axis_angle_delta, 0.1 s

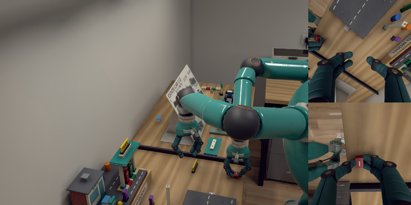R 283 203 821, 0 0 -100, 96 29 0, 13, tips 0 -16 144, 12 14 146, -12 14 146. L 430 355 971, -1 0 -100, 61 79 0, 32, tips 0 25 146, 12 -24 146, -12 -24 147. Base. Camera -33 1205 1688, 52 -73 -46, -83 -55 -6

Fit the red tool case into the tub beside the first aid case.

right position: 0.0 0.0 1.2; gripper: 0.0; thumb: 0.0 1.4 -0.6; index: 0.0 -1.1 -0.4; middle: 0.0 -1.1 -0.4
left gripper: 3.2; thumb: 0.0 0.0 0.0; index: 0.0 0.0 0.0; middle: 0.0 0.0 0.0
base: 0.0 0.0 0.0
